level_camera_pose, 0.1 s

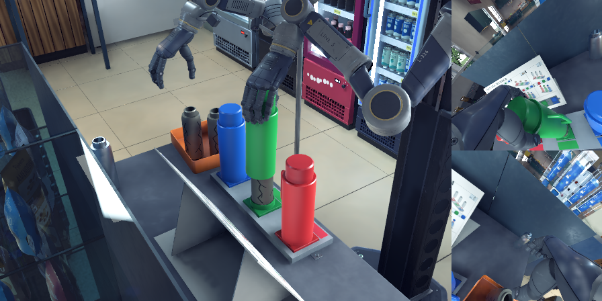R -167 541 1179, 0 100 0, -88 0 -48, 79, tips 15 0 124, 21 94 125, 4 93 125, -12 94 122, -28 94 107. L 55 538 972, 0 100 0, 69 0 72, 69, tips 15 -5 125, 22 -89 125, 4 -88 125, -13 -83 122, -27 -81 111. Base. Camera 844, -3 55 83, 100 6 0
R458635545500600500412500452079t500500500i500500500m500500500r500500500l500500500 L514635493500600500569500572069t500500500i500500500m500500500r500500500l500500500 B500500500

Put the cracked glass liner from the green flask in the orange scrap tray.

Rl500501500 L514627493500600500579500561054t500477498i499515499m501509499r500499500l499496498
